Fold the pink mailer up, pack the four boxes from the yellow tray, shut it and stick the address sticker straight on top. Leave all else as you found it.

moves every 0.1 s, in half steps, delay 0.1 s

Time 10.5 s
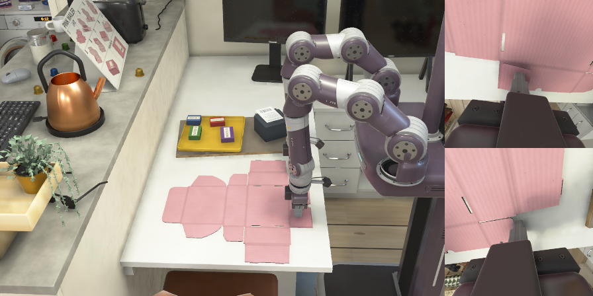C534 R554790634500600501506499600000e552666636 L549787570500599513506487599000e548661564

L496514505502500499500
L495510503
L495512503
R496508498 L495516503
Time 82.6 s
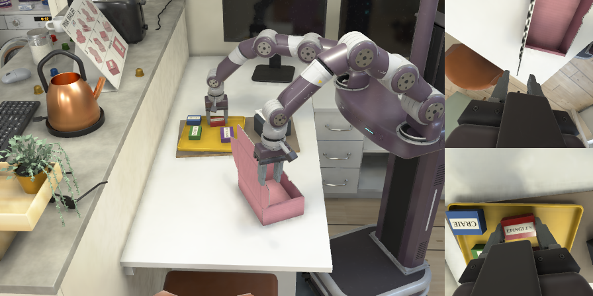C534 R479784723499599517600500509064e529688699 L525736552492600497593509537041e581642571

R494478501500500500490
R495444496500498500500
R508424470499488498500
R523426439498476497500
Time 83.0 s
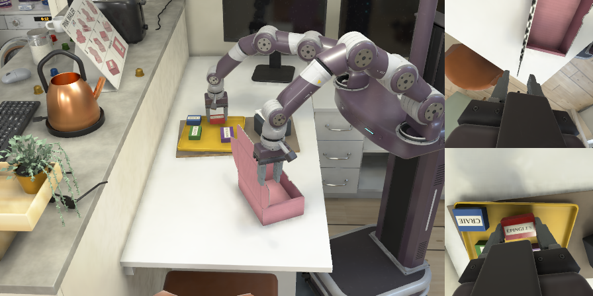C534 R479779723498598517600500510064e529682699 L524737553492600497593508536041e581642571

R536452409497464495500
R544480390494456494500
R548496381494454494500
R548496378494454494500
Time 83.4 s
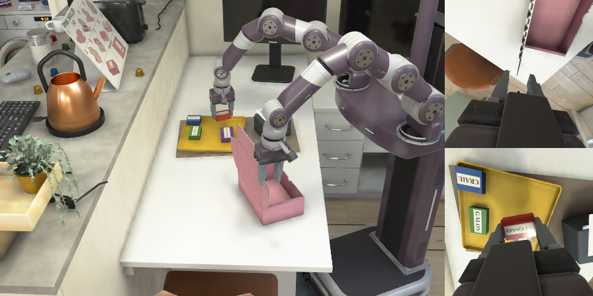C534 R487767705496599515594499533064e533663689 L525737552492600497593509537041e581642571

R549496380495454496500
R549496380494452497500
R548496378495452498500
R548496378496452498500
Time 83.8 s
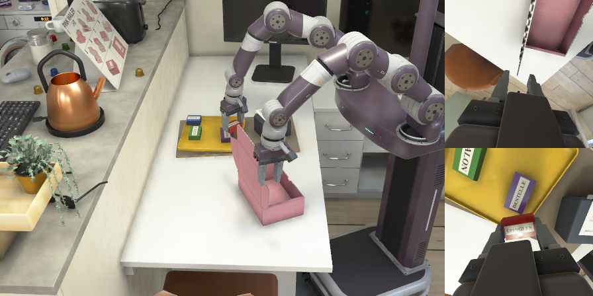C534 R498766680493599511578499563064e536653676 L525737552492600497593509537041e581642571

R549496380496454498500
R549496380496454498500
R549496380497452499500
R548496378496452500500
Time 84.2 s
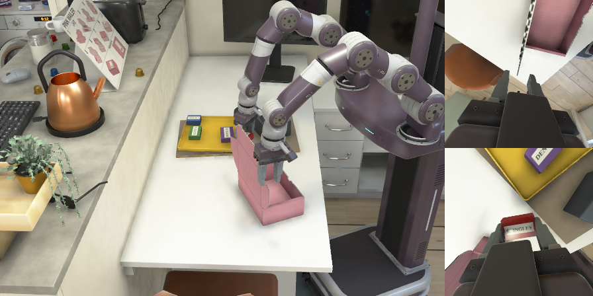C534 R509764654491599507552499585064e542648660 L525737552492600497593508537041e581642571

R548496378496452500500
R549496380498452501500
R551496379498452501500
R550494377498452501500
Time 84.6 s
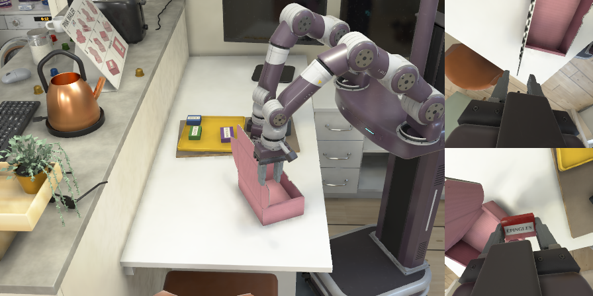C534 R520763629488599502520500598064e550646644 L525737552492600497593509537041e581642571

R550494377498452504500
R548496378498452504500
R549500383499454503500
R543508393499458503500
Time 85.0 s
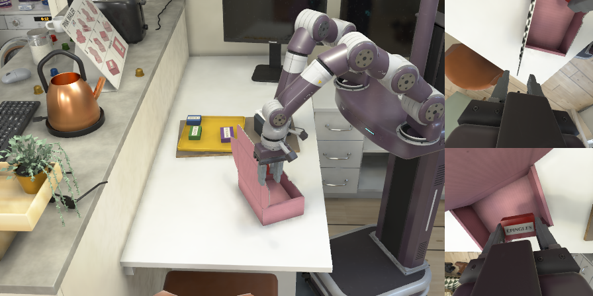C534 R531762604485599498486500599064e560646630 L525737552492600497593509537041e581642571

R529528429499472503500
R512544468498486501500
R501536490
hold
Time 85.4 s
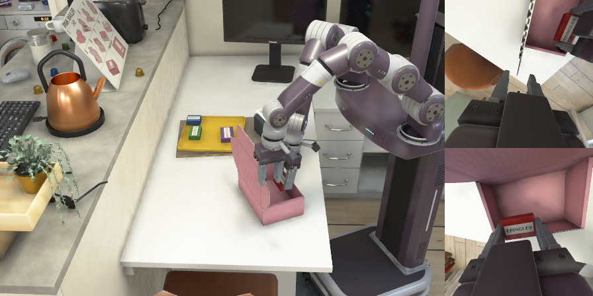C534 R538766588484599495465499594064e565652621 L525737552492600497593509537041e581642571

hold
hold
R497530502
R497558502
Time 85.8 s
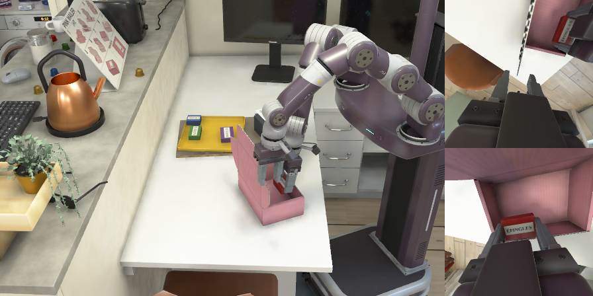C534 R539768588484598494465500594064e565653621 L525737553492600497593509537041e581642571

R498574504
R497576502
R497566502
R496550500498502501510
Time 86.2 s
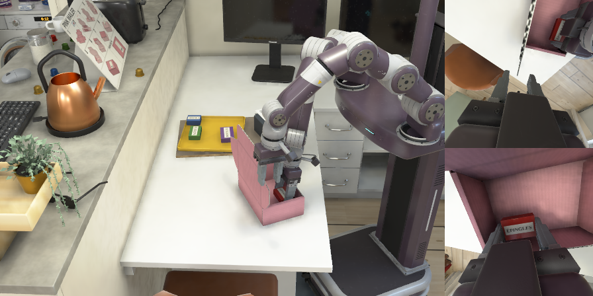C534 R539782588484599495465499594064e562664617 L525737552492600497593509537041e581642571

R495528498498502501508
hold
R497504499
hold
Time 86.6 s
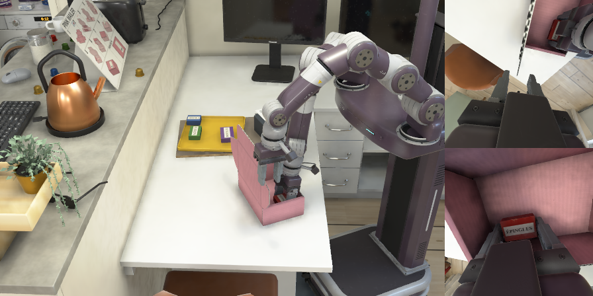C534 R539788589483598494466500594072e561670616 L525737552492600497593509537041e581642571

hold
R495496498
R495470498
R495438498
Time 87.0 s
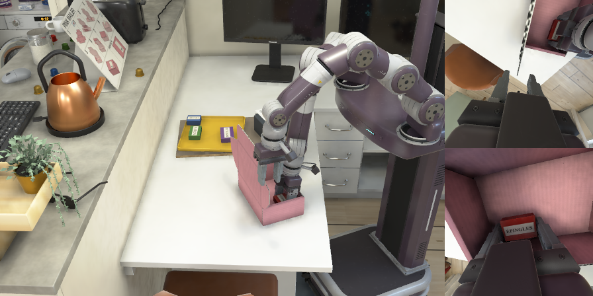C534 R539788589483598494465500594072e562669616 L525737552492600497593509537041e581642571

R494408501
R490394510501506497495
R476412546499522494500
R460446583495540491500
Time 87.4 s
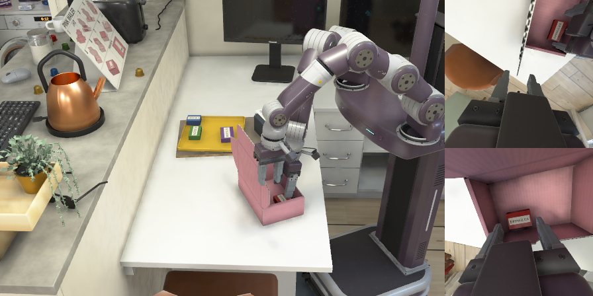C534 R538770589483598494467500594067e564654621 L525737552492600497593509537041e581642571

R448478607495552491500
R443496615495556491500
R443502618495558491500
R444502619495558491500
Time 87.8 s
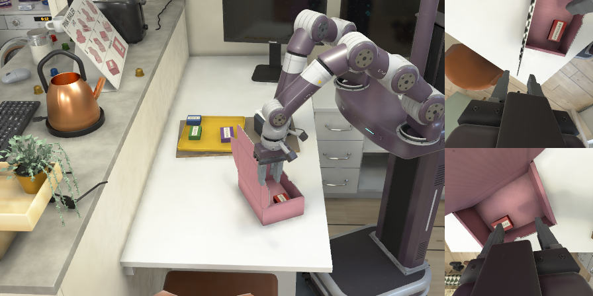C534 R529763609487599495500505600067e557646634 L525737553492600497593509537041e581642571

R444502619497558490500
R443504622498560492500
R443504622498560492500
R445504621499558494500
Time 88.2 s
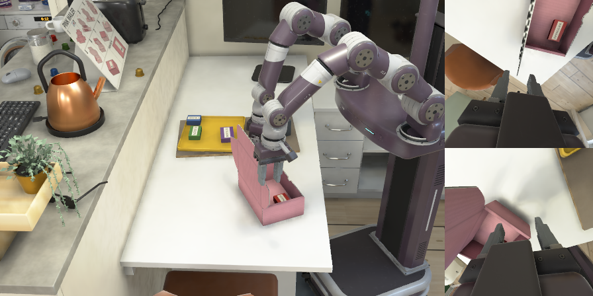C534 R518763633491599496542508590067e548646650 L525737552492600497593509537041e581642571

R443504622501558493500
R446506623501558493500
R446506623501560493500
R445504621502560495500
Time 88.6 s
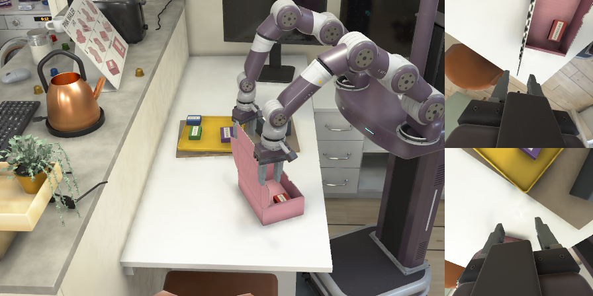C534 R507763658495600497576506565067e541648667 L525737552492600497593509537041e581642571

R444504619502558495500
R445508618502558495500
R449524609502554496500
R456542592502544496500
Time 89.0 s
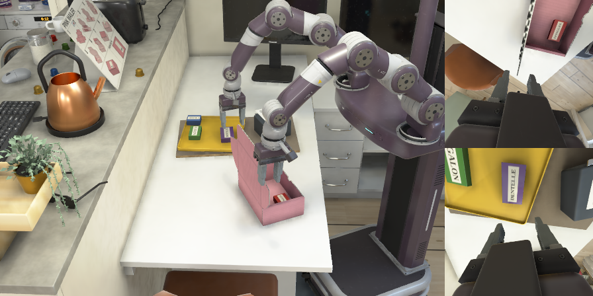C534 R496763683499600498596502528067e537654682 L525737552492600497593509537041e581642571

R473556557503526498500
R486558524503512501500
R492540507503504501500
hold
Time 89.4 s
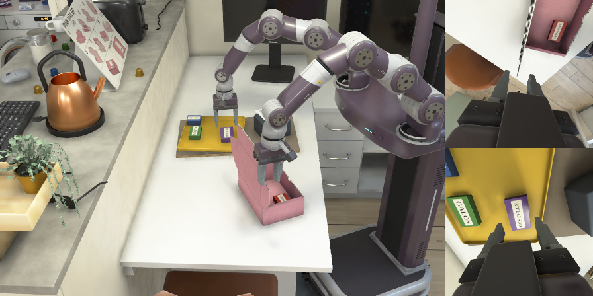C534 R490772695500600499600500506067e532666689 L525737553492600497593509537041e581642571

R497506502
hold
R495510503
R496528505
